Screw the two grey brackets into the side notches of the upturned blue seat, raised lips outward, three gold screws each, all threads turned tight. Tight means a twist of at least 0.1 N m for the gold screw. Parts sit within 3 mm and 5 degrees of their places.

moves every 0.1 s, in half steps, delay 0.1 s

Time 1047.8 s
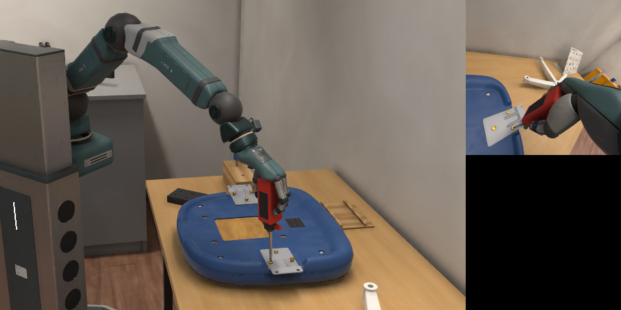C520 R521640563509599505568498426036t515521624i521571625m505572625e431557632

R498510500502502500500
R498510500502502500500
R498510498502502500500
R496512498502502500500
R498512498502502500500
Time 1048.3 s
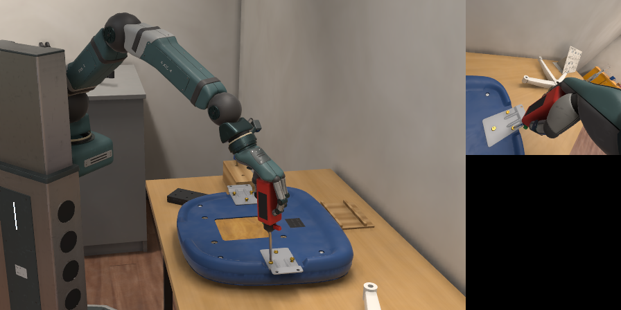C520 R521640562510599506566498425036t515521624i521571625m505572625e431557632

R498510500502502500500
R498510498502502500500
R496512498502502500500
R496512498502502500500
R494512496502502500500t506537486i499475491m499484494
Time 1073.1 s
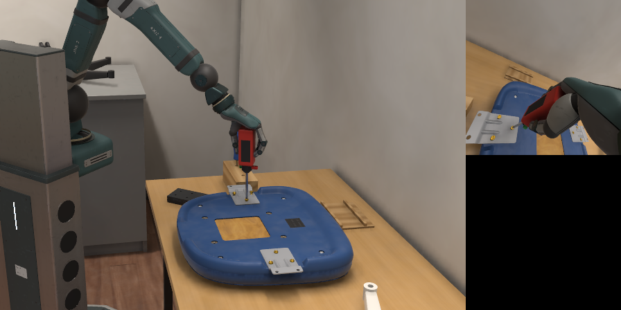C520 R511639651504600504596497474036t516521624i522570625m505572625e411534667

R498510498502502502500
R498508498502502502500
R500508498
R498508498502502500500t505538486
R498510498
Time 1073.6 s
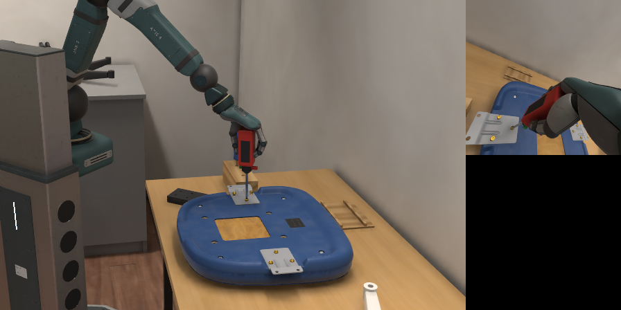C520 R511639650505600505596497472036t516521624i522570625m505572625e411534667

R498508498502502502500
R498508498502502502500
R500508498502502500500
R498508498502502500500
hold
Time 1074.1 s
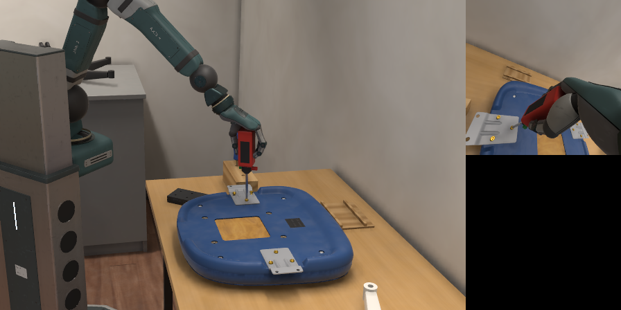C520 R510639650505600506595497470036t517520624i522570625m505572625e411534666

R498510498502502502500
R498510498502502500500
R498508498502502500500
R498508500502502500500
hold
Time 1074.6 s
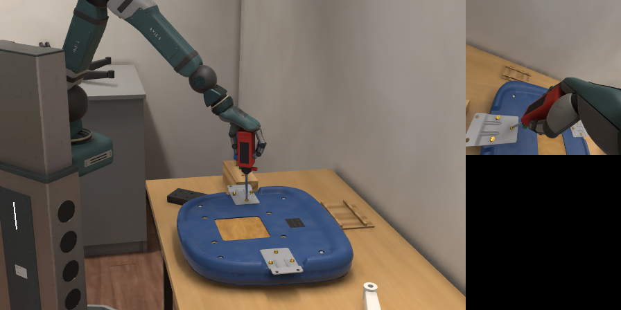C520 R510640649506600507595497468036t517520624i522570625m505572625e411534666

R498508498502502502500
R498510498
R498510498502502500500
R498510500502502500500
R498508498502504500500
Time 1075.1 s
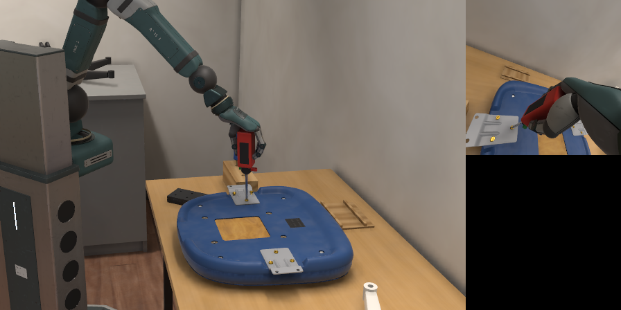C520 R510640649506599508594497466036t517520624i522571625m505572625e411534666

hold
R498510498502502502500
R498510500502502502500
hold
R498508498502502500500
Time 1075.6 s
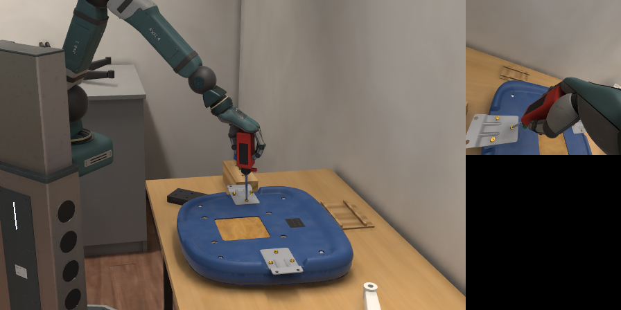C520 R510640649506599509593497464036t517521624i522571625m505572625e411534666

hold
R498510498502502500500
R498510494502504502500
hold
R498510484t511537487
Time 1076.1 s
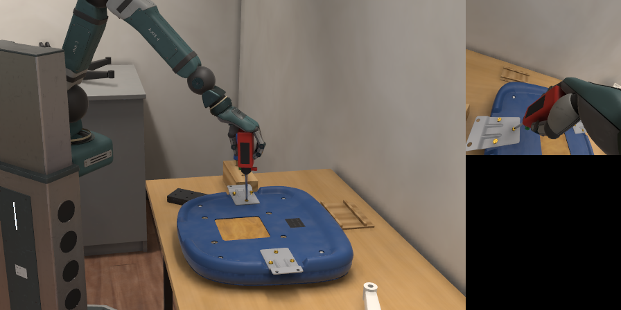C520 R510640650508599510593496463036t511521624i523570625m507574625e411534666

hold
hold
R496510484502504502500t512538486i497474490
hold
R494510484
R502498500500500500500t514538486m498483495
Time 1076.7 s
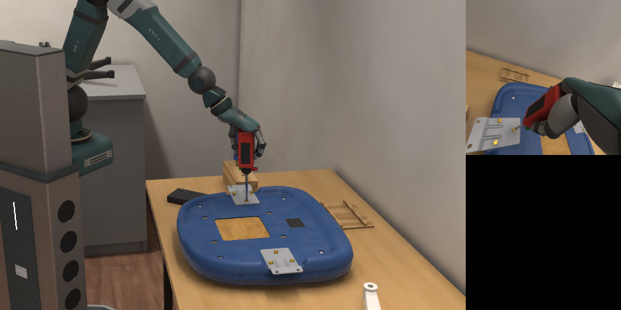C520 R510640650508599511593497463036t511521624i521570625m506574625e411534666

hold
R498500492
R496500488
Rt516538486i499474491
R498500492500502500500
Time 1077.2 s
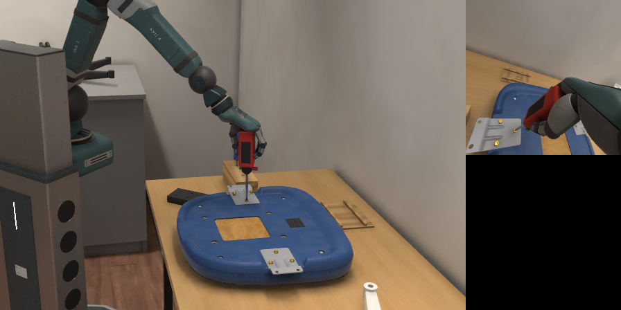C520 R511640651508599510593496464036t511521624i520570625m505573625e411534667

R500498494498498502500
R502496498494492504500
R502494502490486504500
R500494504486482504500
R498496506486480502500
